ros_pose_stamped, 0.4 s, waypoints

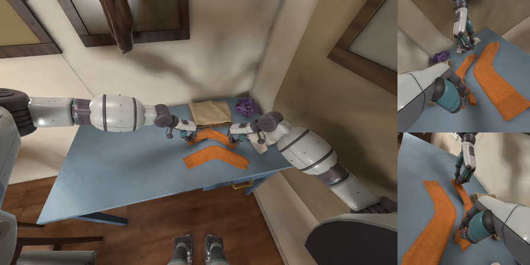R 545 -210 883, -1 -1 -100, 52 85 -1, 0, tips 21 50 153, 30 67 155, 6 66 155. L 567 59 883, 0 1 -100, -42 91 1, 0, tips 22 -54 150, 30 -71 154, 7 -66 152. Base. Head 0 52. Camera 103 0 1541, 61 0 -79, 0 -100 0
right_pose: {position: {x: 0.5449, y: -0.2105, z: 0.8828}, orientation: {x: -0.271, y: -0.963, z: 0.005, w: 0.005}}
right_gripper: {position: 0.0000}
right_thumb: {thumb_x: 0.0212, thumb_y: 0.0503, thumb_z: 0.1533}
right_index: {index_x: 0.0298, index_y: 0.0667, index_z: 0.1553}
right_middle: {middle_x: 0.0059, middle_y: 0.0664, middle_z: 0.1546}
left_pose: {position: {x: 0.5666, y: 0.0585, z: 0.8832}, orientation: {x: 0.214, y: -0.977, z: -0.007, w: 0.001}}
left_gripper: {position: 0.0000}
left_thumb: {thumb_x: 0.0220, thumb_y: -0.0535, thumb_z: 0.1502}
left_index: {index_x: 0.0302, index_y: -0.0708, index_z: 0.1544}
left_middle: {middle_x: 0.0065, middle_y: -0.0659, middle_z: 0.1521}
base: {forward: 0.0000, left: 0.0000, turn_left: 0.000}
head: {pan: 0.001, tilt: 0.909}

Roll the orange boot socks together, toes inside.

right_pose: {position: {x: 0.5509, y: -0.2045, z: 0.8848}, orientation: {x: -0.271, y: -0.963, z: 0.006, w: 0.006}}
right_thumb: {thumb_x: 0.0218, thumb_y: 0.0536, thumb_z: 0.1510}
right_index: {index_x: 0.0302, index_y: 0.0671, index_z: 0.1531}
right_middle: {middle_x: 0.0058, middle_y: 0.0697, middle_z: 0.1537}
left_pose: {position: {x: 0.5655, y: 0.0589, z: 0.8823}, orientation: {x: 0.214, y: -0.977, z: -0.007, w: 0.002}}
left_thumb: {thumb_x: 0.0243, thumb_y: -0.0723, thumb_z: 0.1421}
left_index: {index_x: 0.0292, index_y: -0.0528, index_z: 0.1471}
left_middle: {middle_x: 0.0062, middle_y: -0.0624, middle_z: 0.1509}
base: {forward: 0.0001, left: 0.0000, turn_left: 0.000}
head: {pan: 0.003, tilt: 0.909}
